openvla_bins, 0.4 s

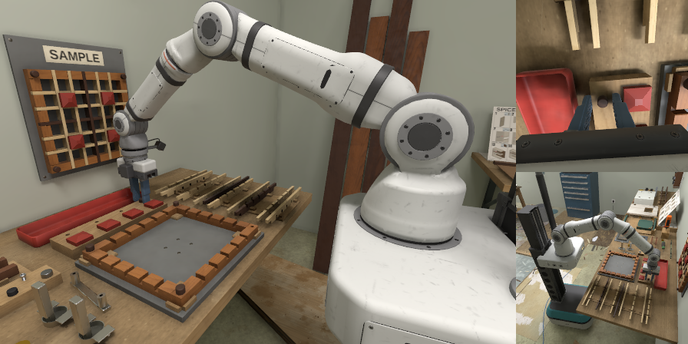R -349 78 803, -1 95 32, 89 15 -44, 30. Base. Camera 361, 1 -95 -31

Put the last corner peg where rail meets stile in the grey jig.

129 128 128 128 128 128 0 128 128 128
